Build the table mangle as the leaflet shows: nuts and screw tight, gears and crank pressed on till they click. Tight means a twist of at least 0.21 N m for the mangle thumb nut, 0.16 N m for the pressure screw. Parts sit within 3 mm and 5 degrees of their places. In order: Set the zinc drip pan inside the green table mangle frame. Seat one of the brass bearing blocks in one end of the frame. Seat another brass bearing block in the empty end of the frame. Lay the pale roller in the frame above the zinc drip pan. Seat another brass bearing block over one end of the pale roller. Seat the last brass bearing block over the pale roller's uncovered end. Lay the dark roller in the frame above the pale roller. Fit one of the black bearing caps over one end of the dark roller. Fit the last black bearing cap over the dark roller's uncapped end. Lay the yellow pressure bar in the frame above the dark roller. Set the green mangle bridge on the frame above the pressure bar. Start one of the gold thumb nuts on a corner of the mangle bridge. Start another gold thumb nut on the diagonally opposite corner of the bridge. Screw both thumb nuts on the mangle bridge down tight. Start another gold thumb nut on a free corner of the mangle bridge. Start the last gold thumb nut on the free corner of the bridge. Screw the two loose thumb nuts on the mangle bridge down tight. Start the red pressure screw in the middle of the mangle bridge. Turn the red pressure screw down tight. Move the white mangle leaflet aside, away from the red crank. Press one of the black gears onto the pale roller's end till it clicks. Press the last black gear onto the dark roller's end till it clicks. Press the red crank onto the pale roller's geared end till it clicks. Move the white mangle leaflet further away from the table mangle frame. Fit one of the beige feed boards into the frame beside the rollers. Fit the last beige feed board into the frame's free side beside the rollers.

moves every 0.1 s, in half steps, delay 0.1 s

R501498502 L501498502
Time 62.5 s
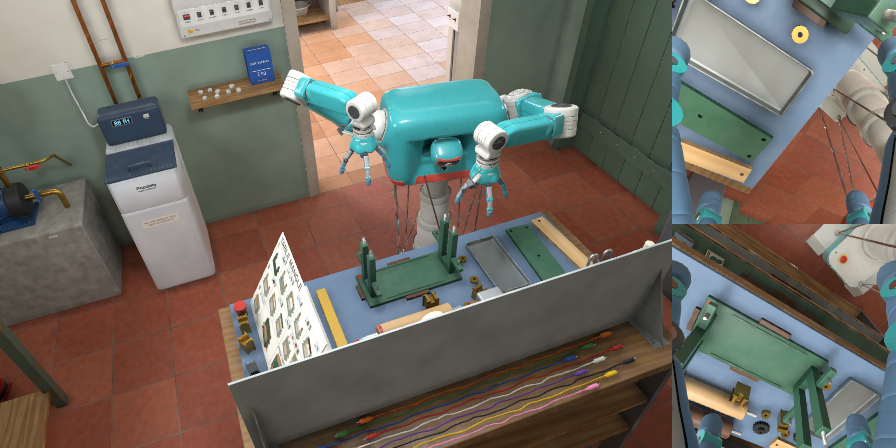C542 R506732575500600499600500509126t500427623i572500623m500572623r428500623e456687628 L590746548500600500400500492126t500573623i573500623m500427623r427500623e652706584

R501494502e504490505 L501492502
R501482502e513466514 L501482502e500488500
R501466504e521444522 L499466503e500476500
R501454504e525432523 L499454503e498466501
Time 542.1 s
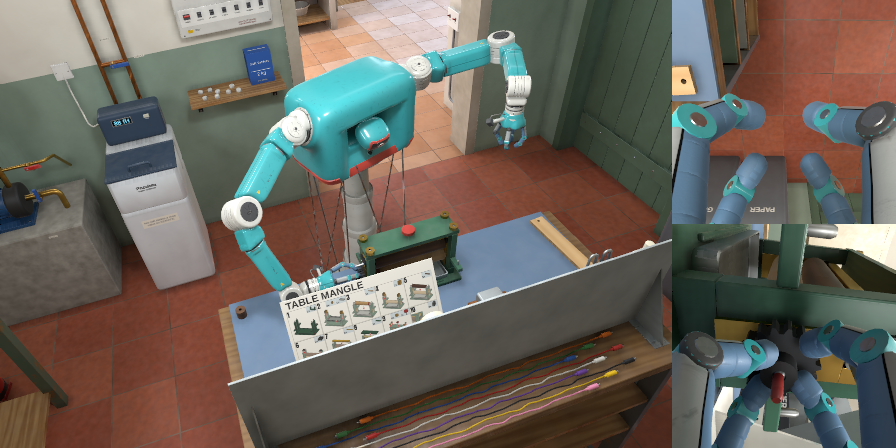C542 R491795518596505528521422441015t500486620i521500621m500514620r481500620e414732532 L631752625500600501411500546036t500524623i524500623m500475623r476500623e636698697

hold
R522496507
R505496502e509500495
R498496501e505498496
R493496498
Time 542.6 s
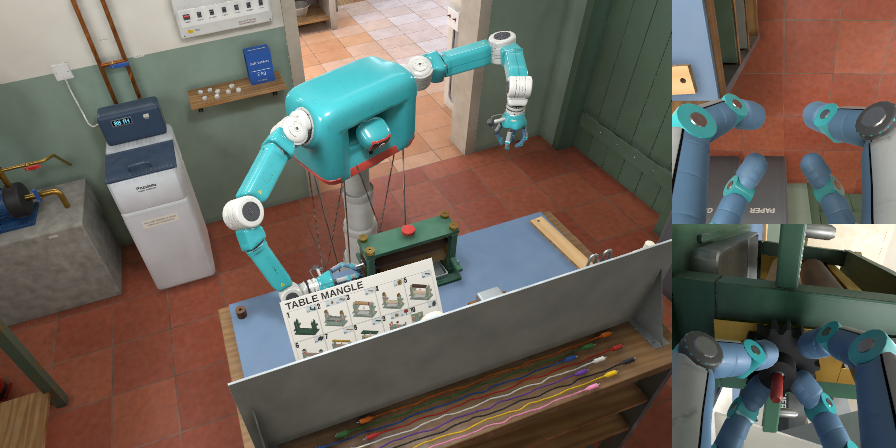C542 R491794518596504528521422441014t500486619i520500622m500514620r480500621e415732532 L632753625500600501411499546036t500524623i524500623m500475623r476500623e636698697

hold
hold
Rr522500489
Rt500508496
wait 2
Rt500504498i488500495m500492496r512500495
Rt500500499i499500500m500499500r501500500
Rt500498500i502500500m500501500r499500500
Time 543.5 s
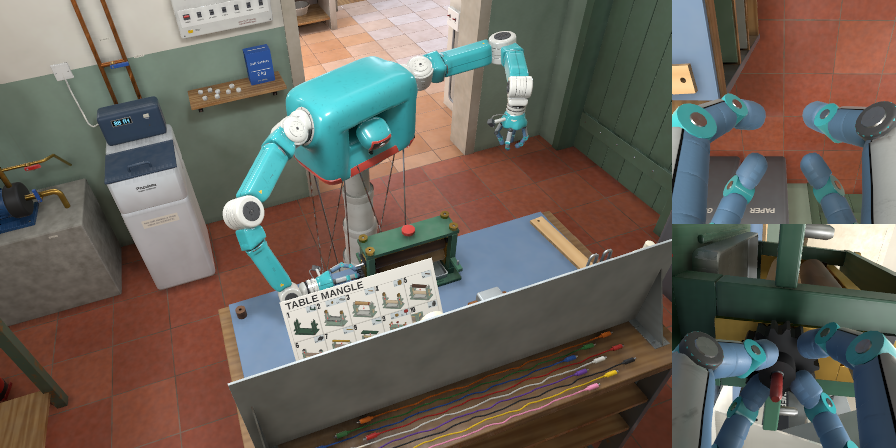C542 R490794518596504528521422441015t500486620i520500622m500514620r480500621e415731531 L632753625500600501411500546036t500524623i524500623m500475623r476500623e636698697

Rt500498500i502500500m500502500r498500500
R498498501
hold
hold
Rt500501499r501500500
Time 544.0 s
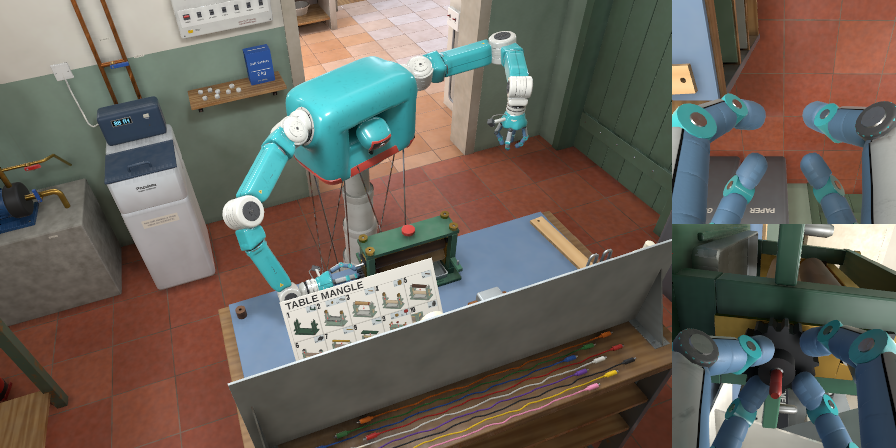C542 R490794517596504528521422441020t500483620i522500622m500517620r478500622e415731531 L632753625500600501411500546036t500524623i524500623m500475623r476500623e636698697

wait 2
R474498492
R448492484
R433466483t500498501i501500500m500503501
R435436483497498503500t500494503i503500501m500506502r497500501
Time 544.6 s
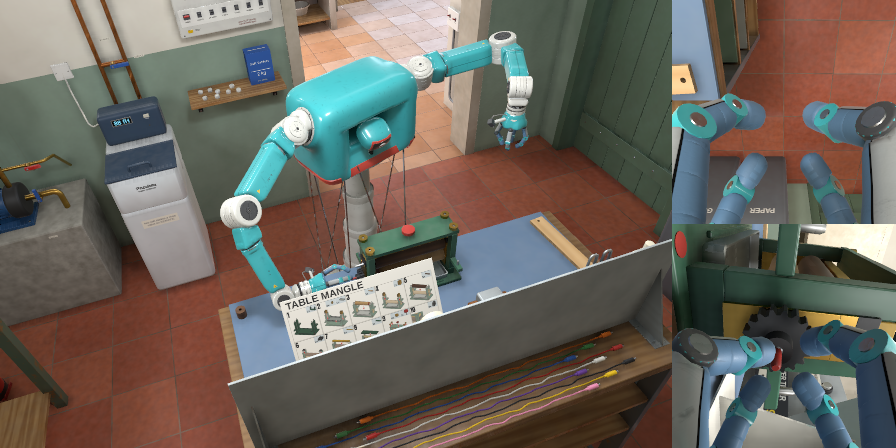C542 R483793515596504528521422441020t500484619i522500622m500517620r479500622e413731532 L632753625500600501411499546036t500524623i524500623m500475623r476500623e636698697

R456412488480496522500t500493503m500507502
R480406496464494542500t500494502m500506502r496500501
R493414505454490556500t500496501m500504501
R499430509453486559500i501500500m500503501
